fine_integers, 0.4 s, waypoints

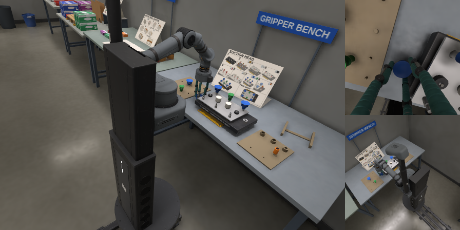R 515 180 30, 0 0 -100, 88 -47 0, 50. Base. Camera -408 -629 748, 53 61 -59, 79 -60 8
51539,17989,2971,26923,16133,48,4968,0,0,0

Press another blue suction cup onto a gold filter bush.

51589,18274,4097,26919,16126,52,4355,-14,0,0
